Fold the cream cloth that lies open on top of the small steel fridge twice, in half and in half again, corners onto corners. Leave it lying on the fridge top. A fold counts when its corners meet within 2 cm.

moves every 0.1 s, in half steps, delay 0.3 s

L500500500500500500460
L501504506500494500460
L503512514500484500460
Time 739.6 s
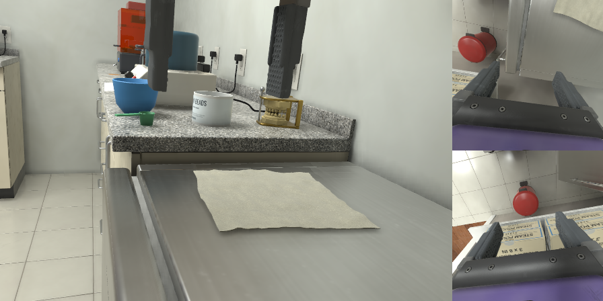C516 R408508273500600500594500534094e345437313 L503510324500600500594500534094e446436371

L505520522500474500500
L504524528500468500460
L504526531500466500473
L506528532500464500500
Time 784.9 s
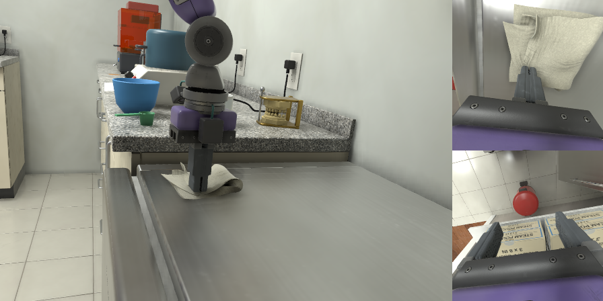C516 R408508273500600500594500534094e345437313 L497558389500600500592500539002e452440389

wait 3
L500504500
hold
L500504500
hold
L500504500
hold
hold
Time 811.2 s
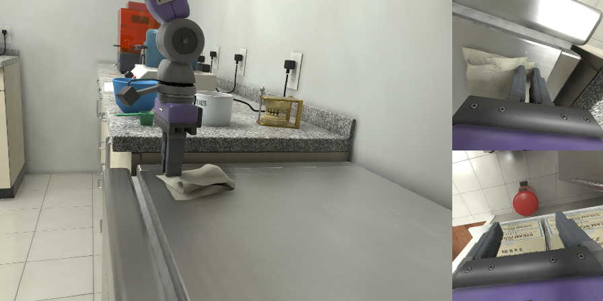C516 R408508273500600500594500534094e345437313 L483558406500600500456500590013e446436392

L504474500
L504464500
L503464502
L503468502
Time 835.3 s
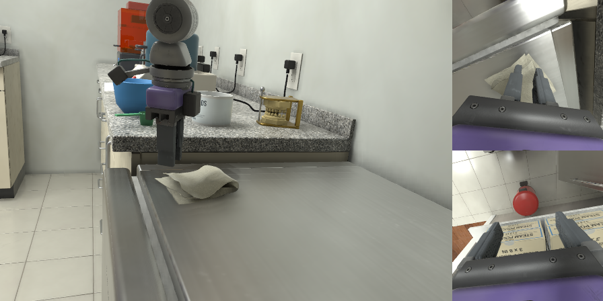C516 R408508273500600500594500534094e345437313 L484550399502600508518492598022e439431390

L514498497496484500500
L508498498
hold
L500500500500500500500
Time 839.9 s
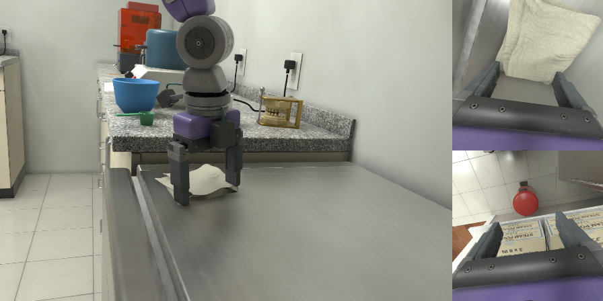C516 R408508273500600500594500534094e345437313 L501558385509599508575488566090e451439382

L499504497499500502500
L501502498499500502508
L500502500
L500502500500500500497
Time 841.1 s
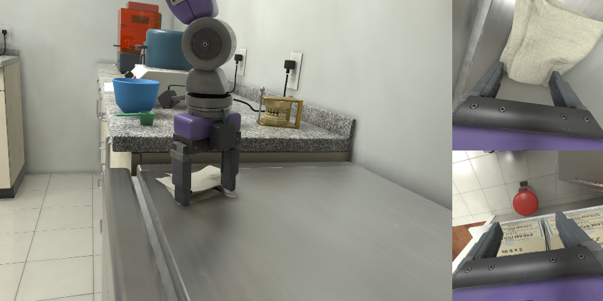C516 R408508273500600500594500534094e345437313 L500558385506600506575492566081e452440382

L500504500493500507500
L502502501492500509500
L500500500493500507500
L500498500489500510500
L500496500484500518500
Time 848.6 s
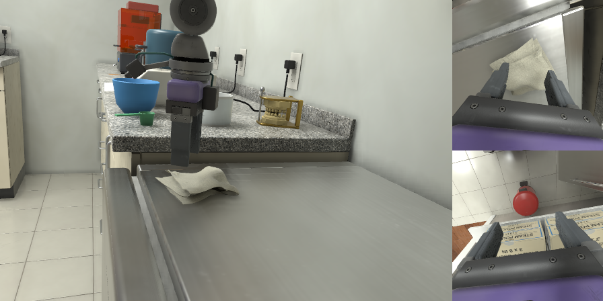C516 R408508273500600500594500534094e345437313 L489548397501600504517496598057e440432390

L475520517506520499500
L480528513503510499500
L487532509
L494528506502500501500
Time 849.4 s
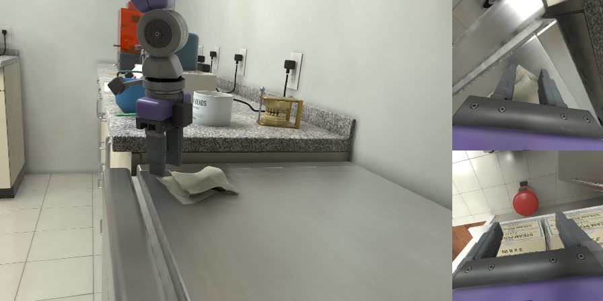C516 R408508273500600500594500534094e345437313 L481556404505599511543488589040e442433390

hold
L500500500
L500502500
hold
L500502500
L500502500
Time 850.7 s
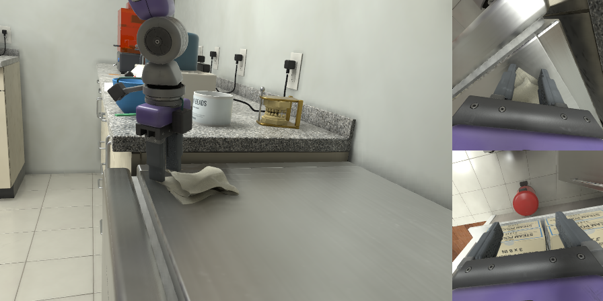C516 R408508273500600500594500534094e345437313 L481558404505599511543488589040e444434390

hold
L500502500500500500497
L498502499
L498502496
L499502494500500500496
L499502494500500500497
L499502494
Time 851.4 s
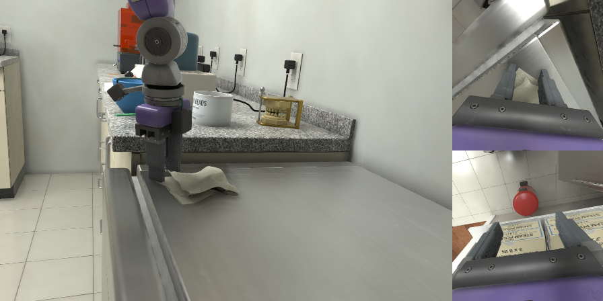C516 R408508273500600500594500534094e345437313 L481558404505599511543488590038e444434390

L499502494500500500497
L497500493
L496500495500500500497
L498502496
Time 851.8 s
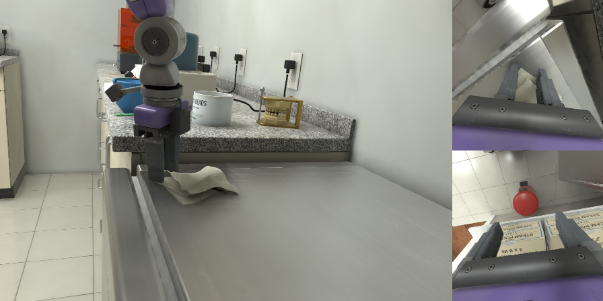C516 R408508273500600500594500534094e345437313 L480559402505599511543488590031e444434389

L499504494500500500497
L499504494
L498504496500502500497
L498504496
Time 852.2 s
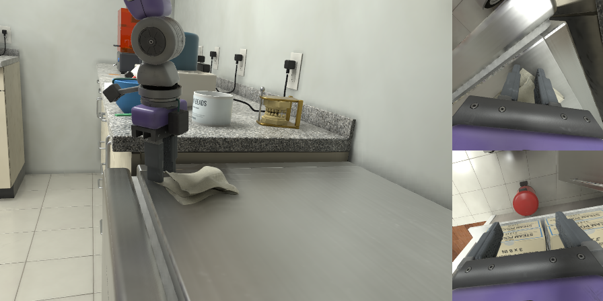C516 R408508273500600500594500534094e345437313 L480559401505599511543488590025e443433389

L498504496502500501497
hold
L500504500500500500497
L500504500
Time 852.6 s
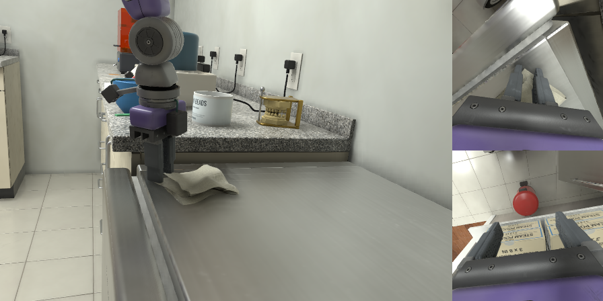C516 R408508273500600500594500534094e345437313 L479559401505599511543488589018e443433389

L500504500500500500497
hold
L500504500502500501497
hold
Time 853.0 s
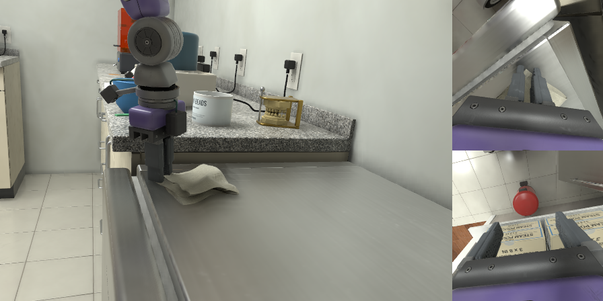C516 R408508273500600500594500534094e345437313 L479559400506599511543488589012e443433389

hold
hold
L499502502492500505500
L499500502479500511500
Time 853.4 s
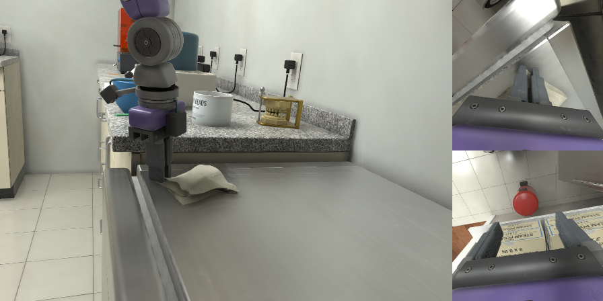C516 R408508273500600500594500534094e345437313 L479559400506599511543487589009e443433388

L502502501476500511500
L503504499
hold
hold
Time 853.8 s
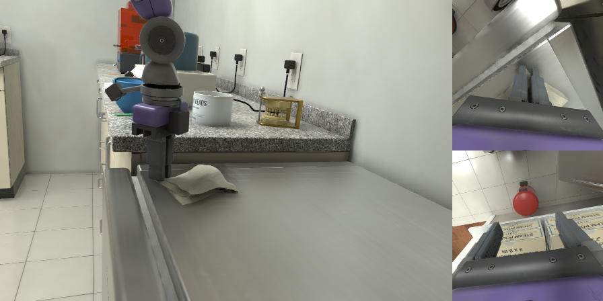C516 R408508273500600500594500534094e345437313 L479559401500600500543500590009e444434392

L500504500
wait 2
L499488497499500502507
L500472496
L509460494500496500500
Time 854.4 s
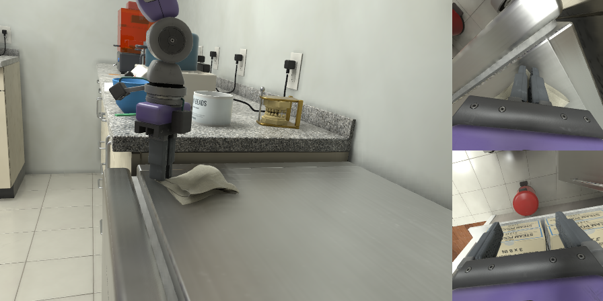C516 R408508273500600500594500534094e345437313 L479559400500600499543501590009e444435392

L518454490501490498500
L526464488503482499500
L529480487502472501500
L533490488500468500500
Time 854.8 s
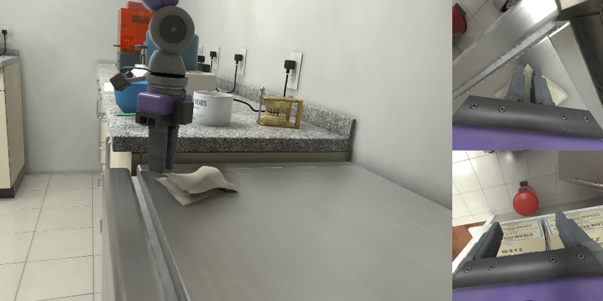C516 R408508273500600500594500534094e345437313 L480554399499600498542502591016e440432392

L533494488500468500500
L530496490500472500500
L526498493501476498500
L521500492503480499500
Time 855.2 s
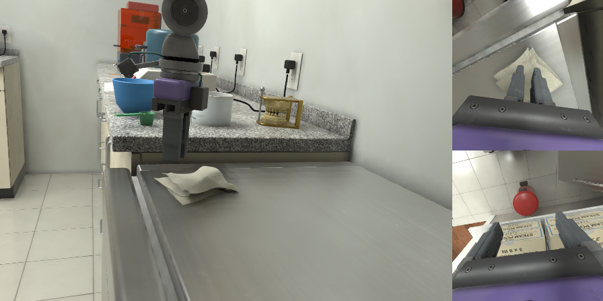C516 R408508273500600500594500534094e345437313 L487548396500600499521501598016e440432391

L516500493500486500500
L508500498500492500500
hold
hold
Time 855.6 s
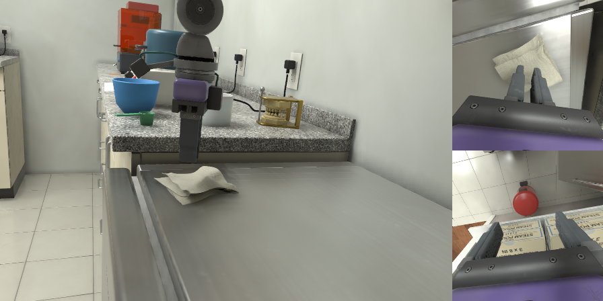C516 R408508273500600500594500534094e345437313 L492547395500600500505500600016e442433390

L511490483500500500540
L522480464500500500540
L531476454500502500540
L534474450500502500540
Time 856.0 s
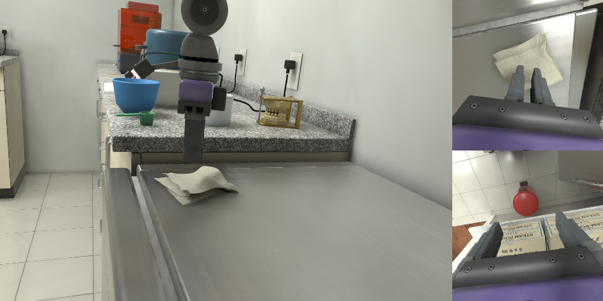C516 R408508273500600500594500534094e345437313 L493547395500600500502500600016e443433390

L530476455500500500540
L524482465500500500540
L512490481500500500538
L503498495
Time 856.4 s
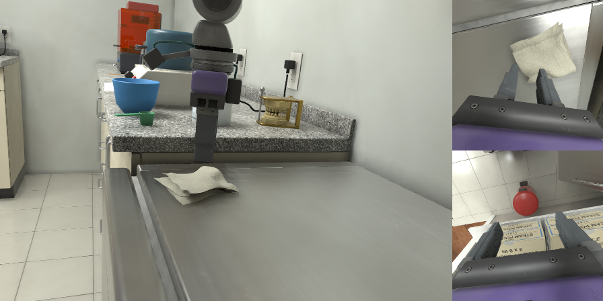C516 R408508273500600500594500534094e345437313 L499542385500600500502500600041e443433388

hold
hold
hold
hold
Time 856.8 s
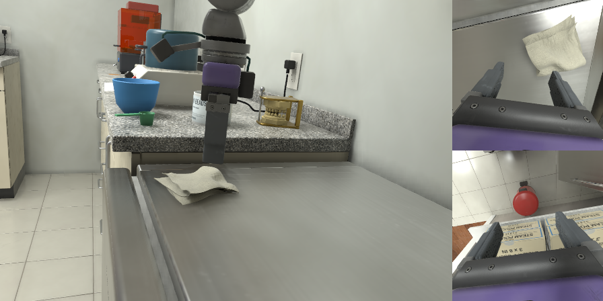C516 R408508273500600500594500534094e345437313 L502540380500600500502500600087e444434386

hold
hold
hold
hold
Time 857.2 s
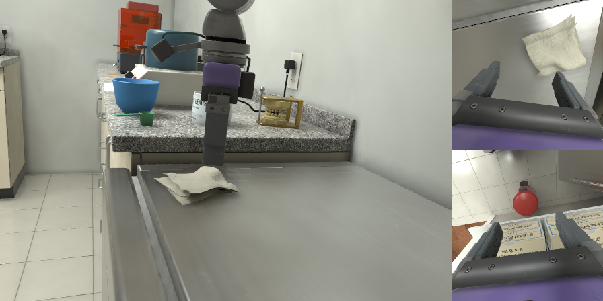C516 R408508273500600500594500534094e345437313 L502540380500600500502500600094e444434386

hold
hold
hold
hold
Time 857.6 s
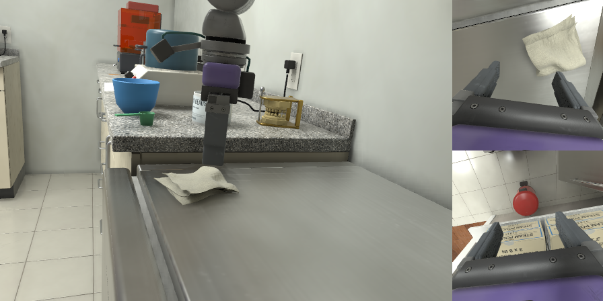C516 R408508273500600500594500534094e345437313 L502540380500600500502500600094e444434386

done
